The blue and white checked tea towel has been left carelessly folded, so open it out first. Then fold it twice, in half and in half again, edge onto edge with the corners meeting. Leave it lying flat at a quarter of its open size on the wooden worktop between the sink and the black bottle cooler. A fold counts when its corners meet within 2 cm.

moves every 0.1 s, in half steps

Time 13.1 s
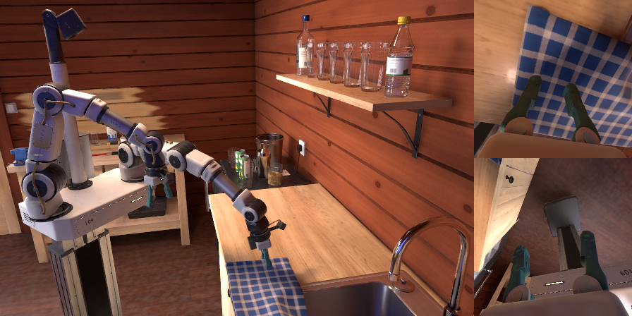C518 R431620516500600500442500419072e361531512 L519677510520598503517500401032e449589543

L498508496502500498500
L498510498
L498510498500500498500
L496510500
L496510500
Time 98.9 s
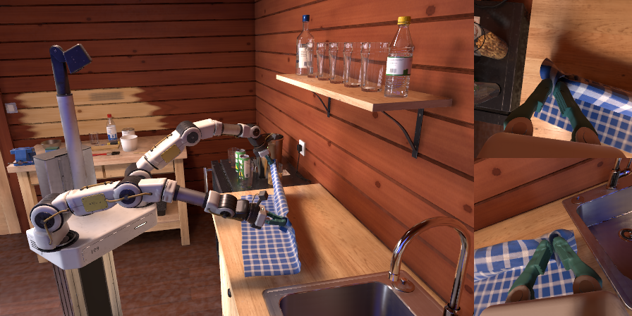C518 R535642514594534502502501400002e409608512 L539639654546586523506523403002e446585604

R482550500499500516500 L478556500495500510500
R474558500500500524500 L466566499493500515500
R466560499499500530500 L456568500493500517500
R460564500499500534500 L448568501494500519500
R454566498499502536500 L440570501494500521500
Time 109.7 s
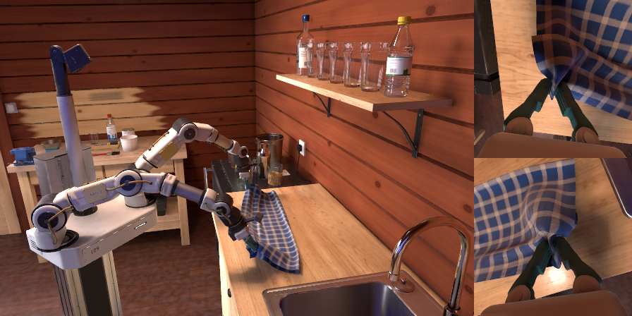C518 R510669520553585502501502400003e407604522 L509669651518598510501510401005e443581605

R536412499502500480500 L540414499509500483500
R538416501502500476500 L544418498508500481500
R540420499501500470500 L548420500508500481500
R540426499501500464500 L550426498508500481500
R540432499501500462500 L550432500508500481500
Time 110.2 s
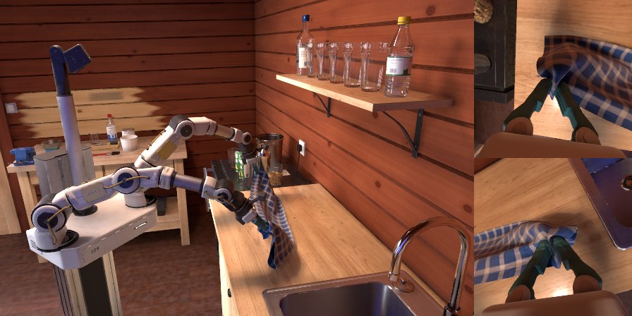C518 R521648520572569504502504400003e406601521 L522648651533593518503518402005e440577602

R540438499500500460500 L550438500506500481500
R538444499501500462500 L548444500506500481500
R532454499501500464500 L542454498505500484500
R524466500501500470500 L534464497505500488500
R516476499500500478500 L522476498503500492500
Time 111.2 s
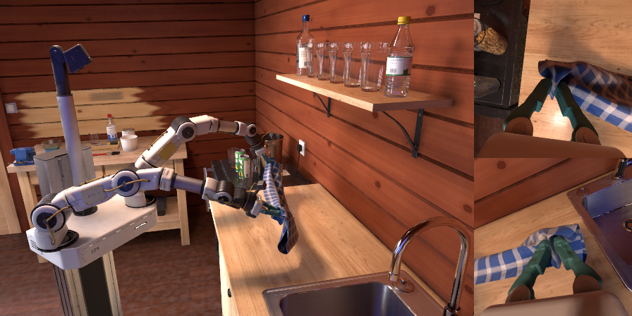C518 R531636520590542504503504400003e406601518 L535635651546586523506523403005e442579601

hold
hold
hold
hold
hold
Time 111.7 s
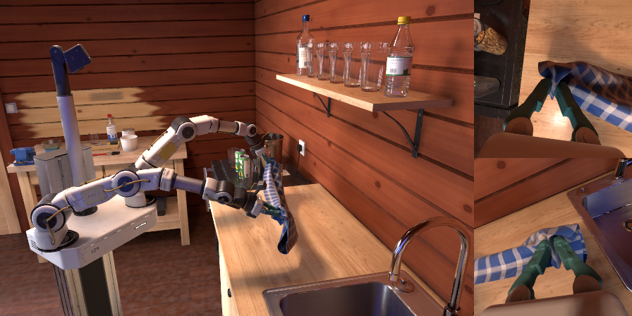C518 R532636520590543504503504400003e407602518 L535636651546586523506523403005e442579601

hold
hold
hold
hold
hold
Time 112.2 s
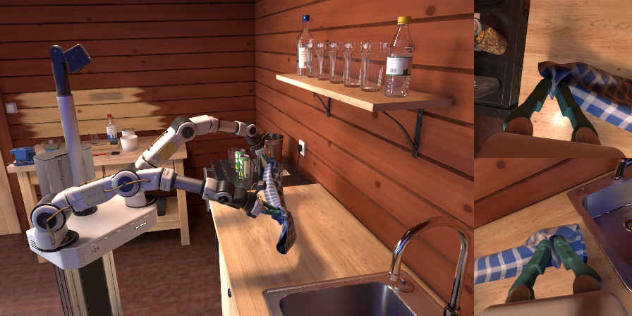C518 R531636520590543504503504400003e407602518 L535636651546586523506523403005e442579601

hold
hold
hold
hold
hold
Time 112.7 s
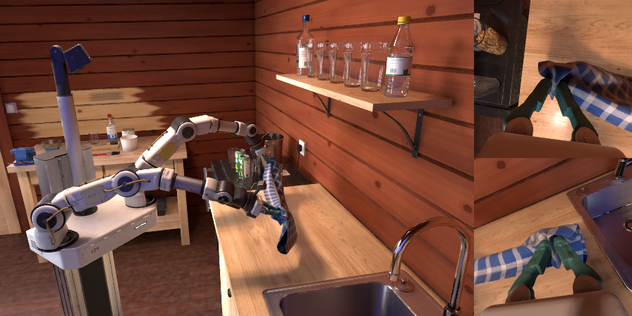C518 R531636520590543504503504400003e407602518 L535636651546586523506523403005e442579601

hold
hold
hold
hold
hold
hold
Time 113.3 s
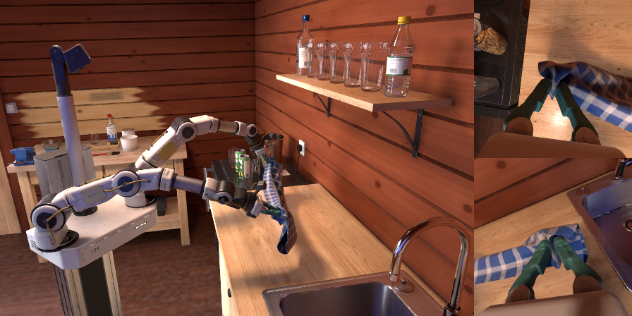C518 R531636520590543504503504400003e407602518 L535636651546586523506523403005e442579601

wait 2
R494506499500500502500 L488502501498500502500
R492518499500500504500 L478506500498500504500
R488536499499500508500 L462514499497500508500
R484550499499500512500 L448522497495500512500
R478558498500500518500 L438528497495500514500
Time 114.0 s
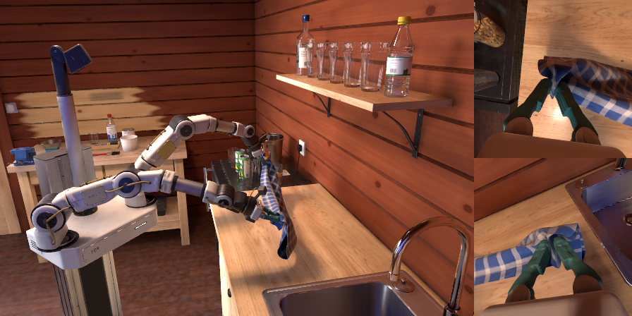C518 R530642520588547504502504400003e407603518 L529639651542589521505521402005e440576601

R472560496500498524500 L434534498495500514500
R464554497499498530500e503512514 L440534497495498514500
R456544498499500534500 L446534499493498515500
R450536500499500536500 L450536498493500515500
R446532499497500538500 L450540500495500514500
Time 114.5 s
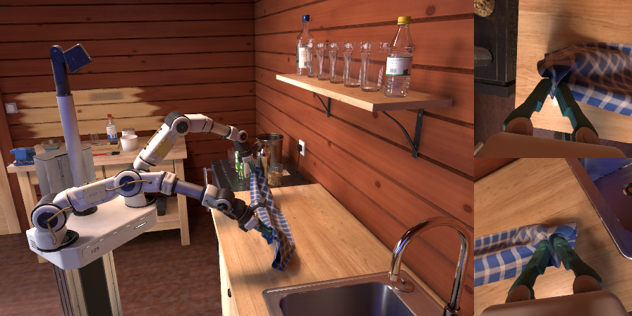C518 R523655520576565504502503400003e407604521 L516647650532593517503517401005e436573601

R440534497498500540500 L448544499495500514500
R435536496498500540500 L446548499493500515500
R430540498500500540500 L444554499491500517500
R428542498499500538500 L444558499491500517500
R424546501499500538500 L442562501491500517500
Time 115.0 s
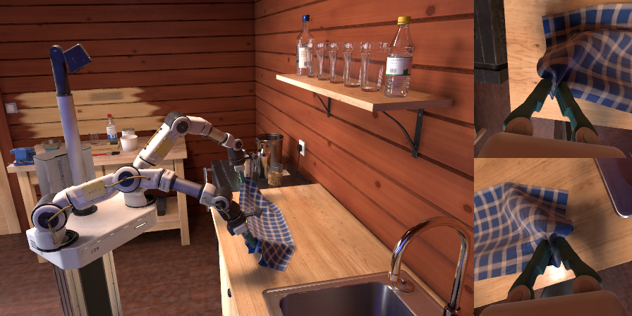C518 R507665519548588502501502400003e406601523 L503661650518598511501511401005e436574603

R424550501499500536500 L442564501491500517500
R426554500499500534500 L442566501491500517500
R430554500499500532500 L444566503493500513500
R436552502498498528500 L450562502495498508500
R446544503498498522500 L458552502
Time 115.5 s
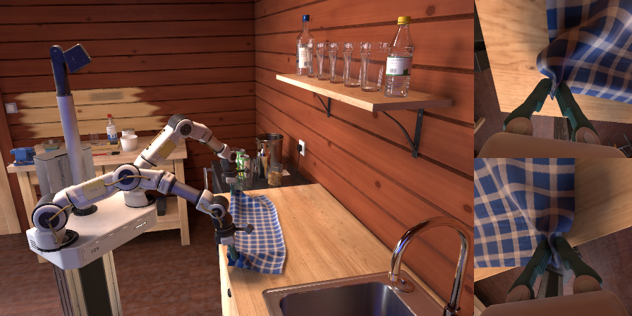C518 R491679519522598501500501400003e405601525 L490677651507600504500504400005e439578607

R462532501499500516500 L470536501500500502500
R474520500499500510500 L478522500
R486510499501500506500 L488510499
hold
hold
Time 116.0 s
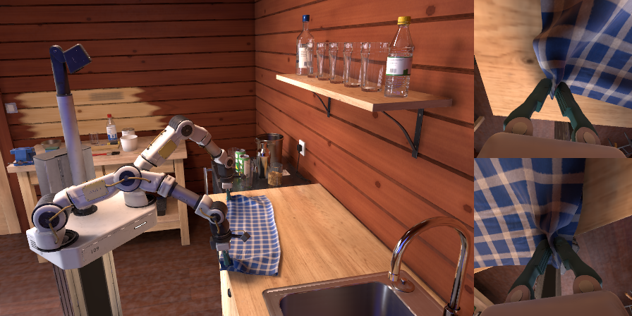C518 R485684520514599501500501400003e405602525 L485683651506600504500504400004e439579608

hold
R496506500 L498498500
R496510500500500500540 L498500500500500500540
R498510500500500500540 L498500500500500500540
R498506498500500500540 L498500498500500500540
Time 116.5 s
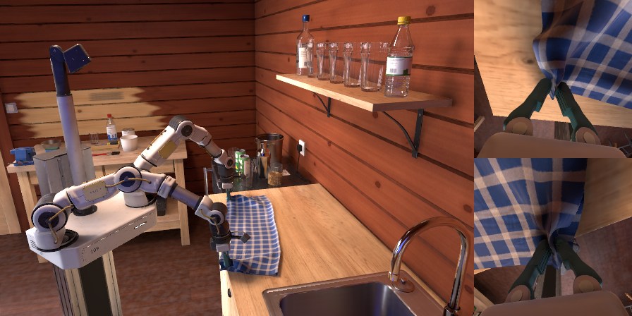C518 R485685520514599501500501400003e406603525 L485684651506600504500504400005e439579608

R497506494500500500540 L498500498500500500540
R499506488500500500540 L498500500500500500533
R500498480500500500529 L496498504
R498500476 L497496510
R498500476 L497496514
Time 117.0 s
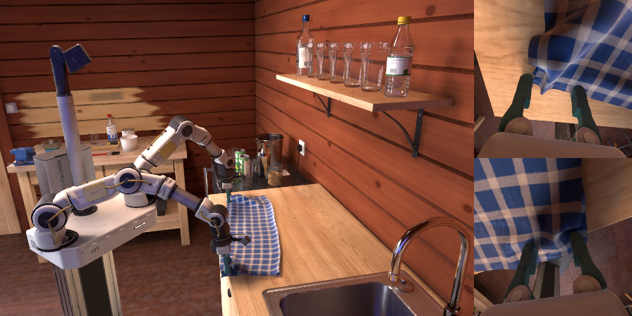C518 R485685516513599501500501400046e406603524 L485684652505600504500504400054e439580609

R498498482 L497494516
R499494488 L497490514
R497488494 L499482512
R498472498 L496468504
R496458500500500498489 L496458498500500498486
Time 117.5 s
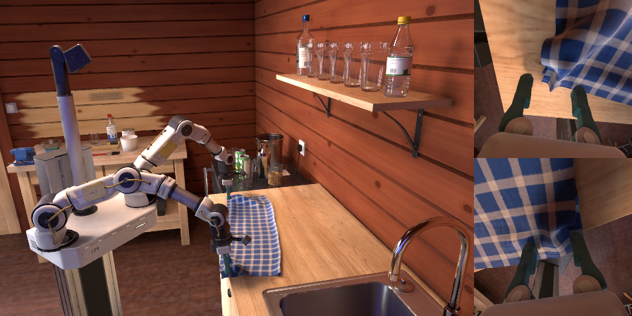C518 R486682514513599501500501400047e406602522 L485680655506600504500504400054e438579610

R494462499502502496500 L499464488
R488478497505506493500 L502478478
R482488496511510489500 L510482459
R477488494517514484500 L515478442500500498500
R469484493520520480500 L520472426500500496500
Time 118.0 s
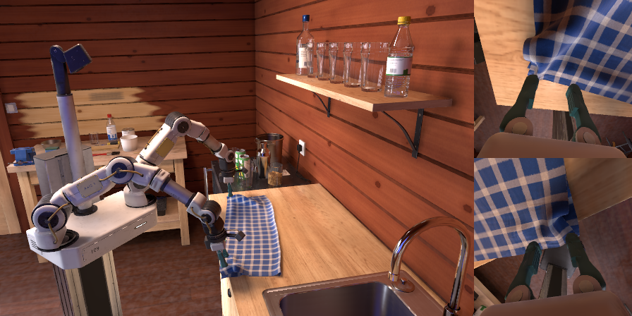C518 R482678513522597508493510401036e402593521 L488674646507600504500504400040e436574605

R465482491524522478500 L521468414497500494500
R465486493526524478500 L524472404497500494500
R471492492526524476500 L525478397497500494500
R475498494526524476500 L527484391499500494500
R480502496526524476500 L526490389499500494500
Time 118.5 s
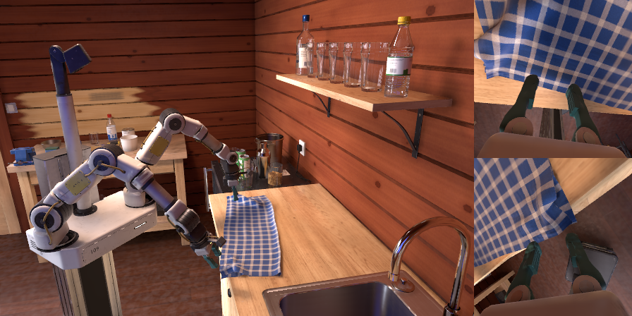C518 R476676512544587521478534408036e394580512 L495669621512599503501503400040e433569594

R482506496528524475500 L526492385497500494500
R482506496526522476500 L524494387497500494500
R484504495522518480500 L518494408
R486500497517514486500 L514494431500502496500
R490500499513510489500e490512455 L511494447
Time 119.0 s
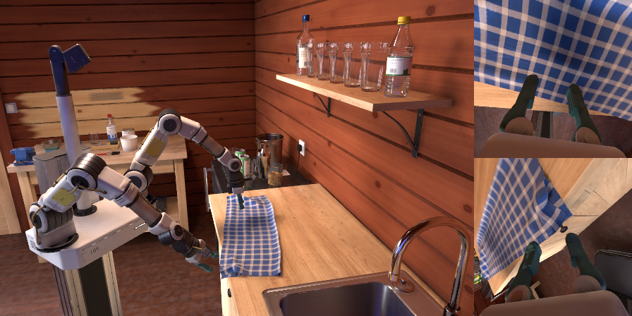C518 R472677511560575528470553421036e389581487 L500668599515599503500503400040e432567585

R490502501511510489500e503498506 L510496449498500496500
R490504501515514485500 L513496437498500496500
R486504495520520480500 L520496410497500494500
R483504491524522476500 L525494391499500494500
R483506489526524474500 L526494383499500494500
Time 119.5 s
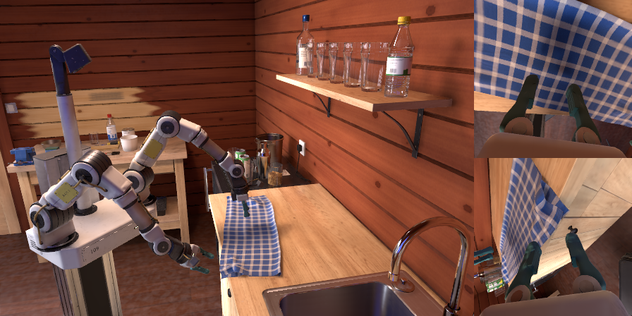C518 R469679510574560529469569435036e390580491 L506667579519598502501502400040e433568578

R485506493526526474500 L524494385499500494500
R490508495526526476500 L522500388499500494500
R494510499524524476500 L523502392497500492500
R496512498524524476500e519548464 L521506394
R496516502526522478500e500578404 L521508396497502494500
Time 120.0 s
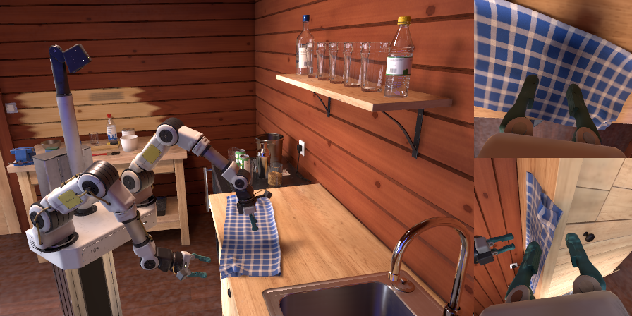C518 R468681510589540523473585456036e395587488 L512668554523597501501501400040e436573566

R496518504526522478500e463630335 L519508394499502494500
R502510502526524476500e430682319 L519508394499500494500
R506502497528524471500e407714350 L519508392499500494500
R506500497528524471500e400720408 L521508394497500494500
R504504498526524472500e407706464 L521508398497500492500
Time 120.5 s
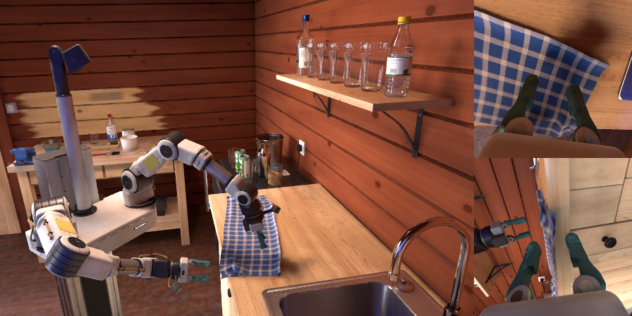C518 R469685510598516509486598484036e380628455 L518670525527596501501501400040e439583554

R500506500524522474500e422676503 L520508406
R500508500520520478500e440638523 L517508416499502494500
R500506502517514482500e456600530 L514506434
R500504504511510487500e472566527 L510504455498500496500
R498502502507506491500 L504500476
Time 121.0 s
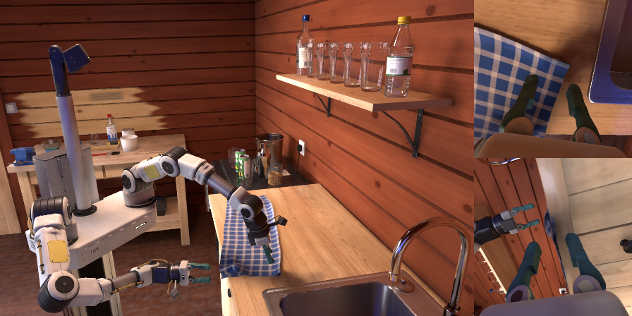C518 R469686510600501496499600499036e367659458 L522672508531595500501500400040e442594545

hold
hold
hold
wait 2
R500498502 L500498502
R500500504 L502498504
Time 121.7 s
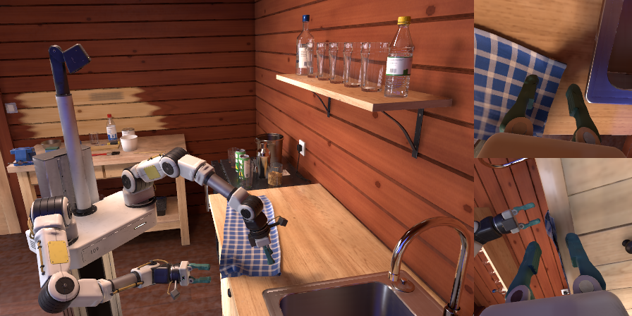C518 R470687510600500495500600500036e366661459 L522672507531595500501500400040e442595544

hold
L498498502
hold
hold
L495496512500500500509
L490494529500500502500
